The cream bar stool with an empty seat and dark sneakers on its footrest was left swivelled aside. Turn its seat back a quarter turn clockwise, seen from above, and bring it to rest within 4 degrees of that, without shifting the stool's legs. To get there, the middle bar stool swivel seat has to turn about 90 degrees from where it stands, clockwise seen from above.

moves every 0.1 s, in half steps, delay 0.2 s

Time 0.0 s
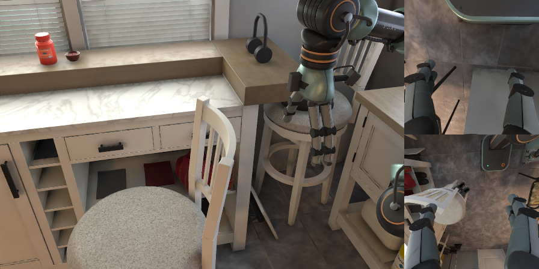C534 R548593390500600500521500402126t500425646i512574647m488574647e618562416 L620814232492599491598510518126t500575646i512426647m488426647e666690250

hold
R500494500 L500494500
R500482500e500482500 L500482500e500482500
R500464497e500464500 L502466499e499466498
R500450497e500452497 L502452499e502452499
R502444499e501448492 L500444500e508450501
R502448499e502452496 L500448500e506452500
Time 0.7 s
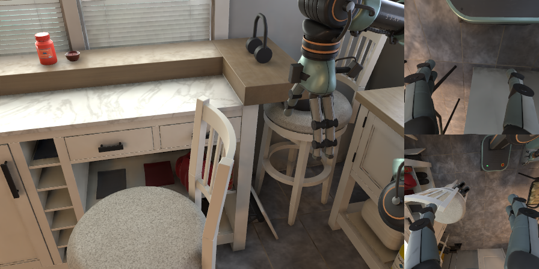C534 R548586390500600500521500402126t500425646i512574647m488574647e618556416 L620808232492599491598510518126t500575646i512426647m488426647e667684250

R502452499e502454499 L500454500e500456500
R499458498e500458503 L499458498e497458500
R499458498e500458503 L499458498e497458500
R499468498e498464510 L499468498e492462499
R502482499e499478508 L500482500e492476499
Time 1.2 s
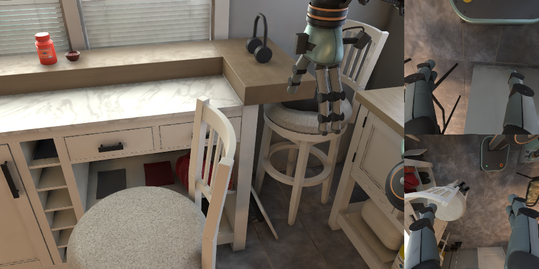C534 R548574390500600500521500402126t500425646i512574647m488574647e618544415 L620795232492599491598510518126t500575646i512426647m488426647e668672250

hold
L500500500
hold
hold
R482504510500492494500t500502500i500498500m500498500
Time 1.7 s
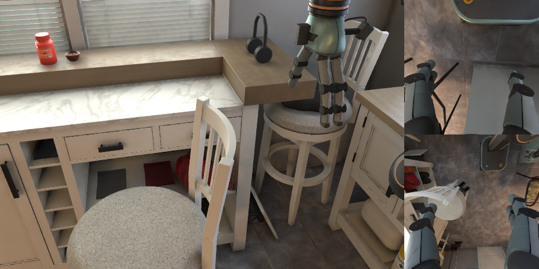C534 R549572390500600500521500402126t500425646i512574647m488574647e618541416 L620793232492599491598510518126t500575646i512426647m488426647e666669250

R464512526502482490500t500511500i500489500m500489500
R443522541503472485500t500512500i500488500m500488500
R430532553501464480500t500510499i500489499m500489499
R422544562502458477500t500507499i500490499m500490499
R423554570503456476500t500506500i500489500m500489500
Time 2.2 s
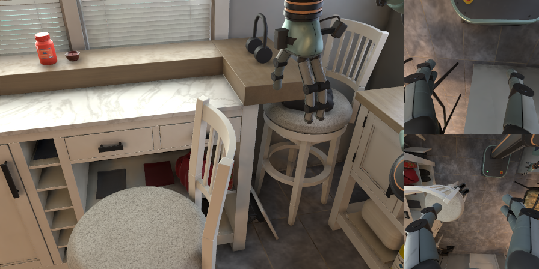C534 R539576398511599502538497408107t500437646i512561647m488561647e605541419 L620793232492599491598510518126t500575646i512426647m488426647e666669250

R427564574505454475500t500506500i500488500m500488500
R434568576505454475500t500506500i500487500m500487500
R442574577504452478500t500508500i500488500m500488500
R452580579504452478500t500508500i500495500m500495500
R463584582504454478500t500509500i500496500m500496500
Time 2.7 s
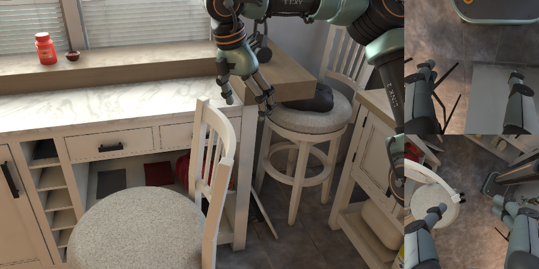C534 R521593417530595511570486430080t500447646i512543646m488543646e582546422 L620793232492599491598510518126t500575646i512426647m488426647e666669250

R473586582504456478500t500509500
R483582578503458479500t500501500i500497500m500497500
R492574570504460480500t500511499i500488499m500488499
R500564561504466483500t500501500i500499500m500499500
R505552549502472487500t500513498i500492499m500492499
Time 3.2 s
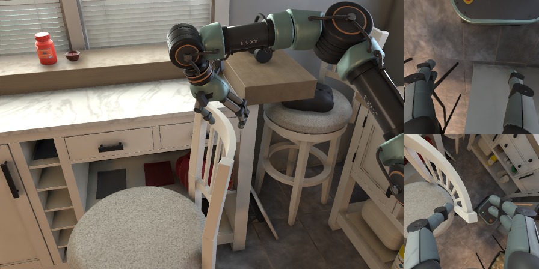C534 R514615439542587527587471460063t500457646i512537646m488537646e569557427 L620793232492599491598510518126t500575646i512426647m488426647e666669250

R507538536502480490500t500499500i500505500m500505500
R507524523503486495500t500499500
R505510509
R503500500500498500500
hold
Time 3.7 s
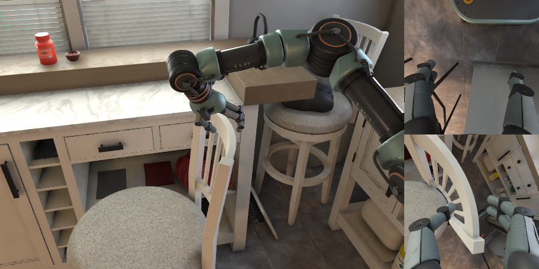C534 R515625448543583535590464474060t500461645i512538646m488538646e569565431 L620793233492599491598510518126t500575646i512426647m488426647e666669250

hold
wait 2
R503496497
R505494496
hold
hold
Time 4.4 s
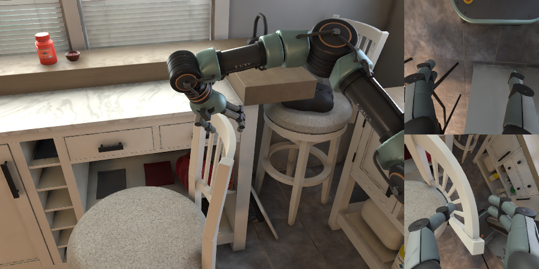C534 R515624448543583535590464474061t500461645i512539646m488539646e569565431 L620793232492599491598510518126t500575646i512426647m488426647e666669250

hold
R506516498t500505500i500495500m500495500
R510534499503500500500
R513546502t500505500
R512548505t500501500i500499500m500499500
R514550507t500507499i500495500m500495500
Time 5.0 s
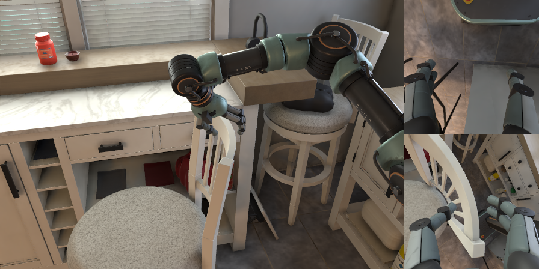C534 R517629448543583536590464474054t500464645i512535646m488535646e570569434 L620793232492599491598510518126t500575646i512426647m488426647e666669250

R514548507t500502500i500499500m500499500
R511538506t500508499i500494500m500494500
R508526503t500498500i500500501m500500501
R506512500
Rt500496501i500502500m500502500
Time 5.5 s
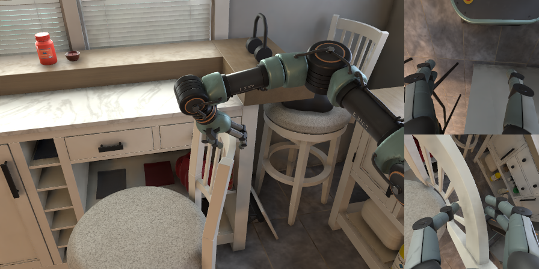C534 R519641450543583536590464474043t500471645i512531646m488531646e572581439 L620793233492599491598510518126t500575646i512426647m488426647e666669250

hold
Rt500503501i500495500m500495500
Rt500505500i500495500m500495500
Rt500505500i500495500m500495500
Rt500505500i500495500m500495500
